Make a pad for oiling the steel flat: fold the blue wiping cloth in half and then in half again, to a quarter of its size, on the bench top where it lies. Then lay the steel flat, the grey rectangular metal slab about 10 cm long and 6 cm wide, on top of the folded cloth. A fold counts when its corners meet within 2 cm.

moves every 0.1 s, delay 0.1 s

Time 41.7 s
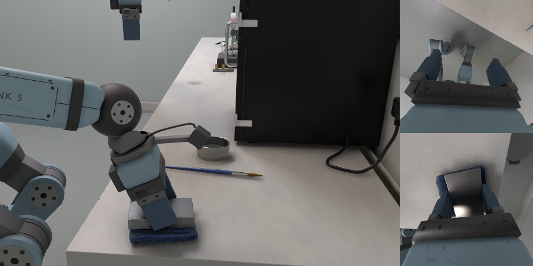C521 R488587392538593503507500400060e383514352 L459535516500600500515500401094e433501612

hold
R500497500
hold
R499498500
hold
hold
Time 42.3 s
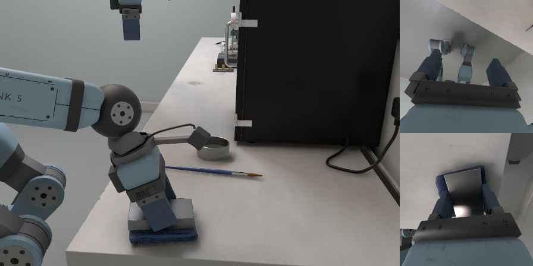C521 R488587392538593503507500400060e383514352 L459535516500600500515500401094e433501612

hold
R500500500500500500520
hold
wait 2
R500497500
R500491500
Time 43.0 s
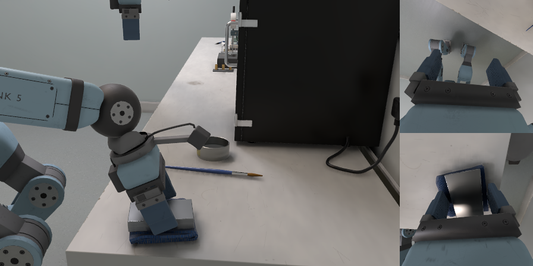C521 R488587392538593503507500400080e383514352 L459535516500600500515500401094e433501612

R500479500
R499468501
R499461503
R499459505
R499464505
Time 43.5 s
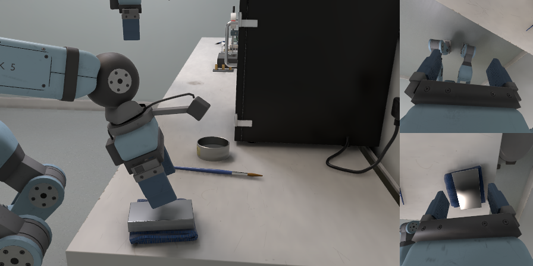C521 R488573392538593503507500400080e382507350 L459535516500600500515500401094e433501612

R500474504
R500485502
hold
hold
hold
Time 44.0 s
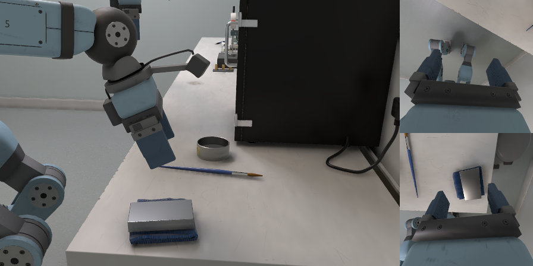C521 R488561394538593503507500400080e382502349 L459535516500600500515500401094e433501612

hold
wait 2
R501501500
hold
R500500500
hold
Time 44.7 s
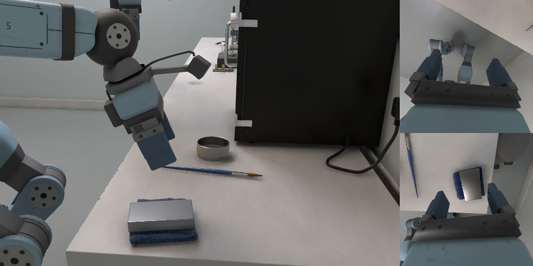C521 R488561394538593503507500400080e382503349 L459535516500600500515500401094e433501612

hold
hold
hold
hold
hold
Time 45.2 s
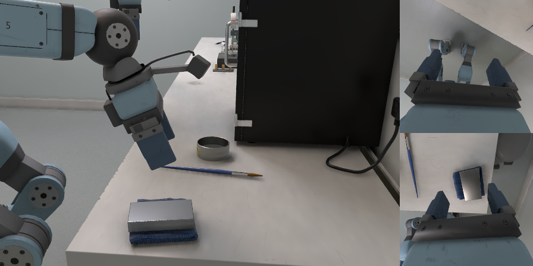C521 R488561394538593503507500400080e382503349 L459535516500600500515500401094e433501612

hold
hold
hold
hold
hold
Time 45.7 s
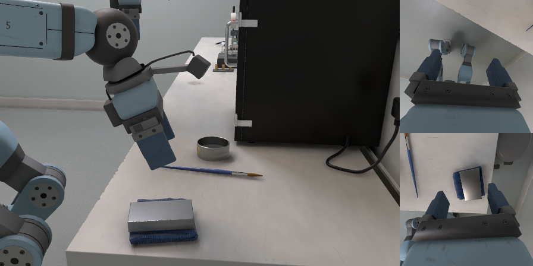C521 R488561394538593503507500400080e382503349 L459535516500600500515500401094e433501612

done
